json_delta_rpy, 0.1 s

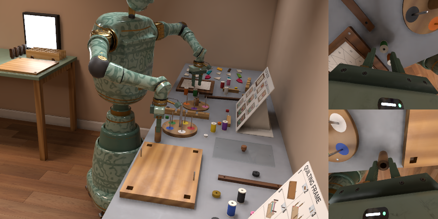R 464 -273 71, 0 -1 -100, 52 -86 0, 29. L 288 414 86, -1 0 -100, -40 -92 0, 41. Base. Camera 1284 -1523 778, -50 78 -38, 83 56 6

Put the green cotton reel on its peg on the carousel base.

{"right": {"position": {"x": -0.2, "y": 0.2, "z": 16.7}, "rotation": {"roll": 0.0, "pitch": 0.1, "yaw": 0.2}, "grip": 0.21}}
